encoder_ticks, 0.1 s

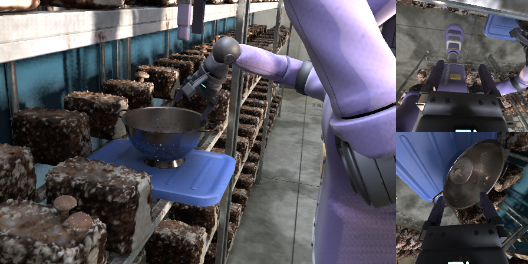R joints 73 73 -58 110 61 -89 -54, 408 -338 1307, 49 -23 -84, 87 -1 50, 68. L joints 152 -4 -128 52 -20 101 -136, 332 -39 1522, 3 -5 -100, 1 -100 5, 68. Torso joints 635. Camera 147 588 1578, 24 -91 -33, -96 -27 6
2880,2875,1384,3301,2747,1041,1435,68,3782,2004,596,2644,1822,3202,506,68,635

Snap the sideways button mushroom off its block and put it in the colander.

2872,2921,1395,3360,2774,1035,1455,68,3782,2005,596,2647,1822,3200,506,68,635
